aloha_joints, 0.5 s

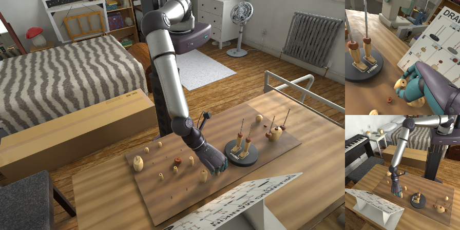R joints 63 86 25 58 26 30 -81, 541 -373 61, 0 21 -98, 100 -1 0, 13, tips 15 27 124, 15 65 125, 7 43 65, -10 41 58, -21 40 52. Torso joints 881. Base. Camera 764 -793 721, -55 53 -64, 74 67 -8
[1.093, 1.509, 0.441, 1.014, 0.459, 0.520, -1.409, 0.13, 0.015, 0.027, 0.124, 0.015, 0.065, 0.125, 0.007, 0.043, 0.065, -0.010, 0.041, 0.058, -0.021, 0.040, 0.052, 0.881, 0.000, 0.000, 0.000]

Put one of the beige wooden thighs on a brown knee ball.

[1.068, 1.311, 0.429, 1.184, 0.478, 0.538, -1.379, 0.00, 0.016, 0.038, 0.122, 0.017, 0.055, 0.122, 0.007, 0.044, 0.063, -0.010, 0.043, 0.056, -0.021, 0.040, 0.052, 0.880, 0.000, 0.000, 0.000]
